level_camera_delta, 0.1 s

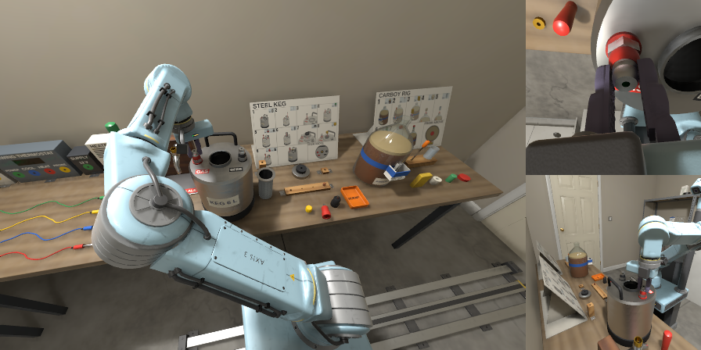R -220 367 437, 0 100 0, 88 0 48, 18. Camera 633, 0 73 68, 100 0 0

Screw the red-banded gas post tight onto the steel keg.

R500501500500511499511
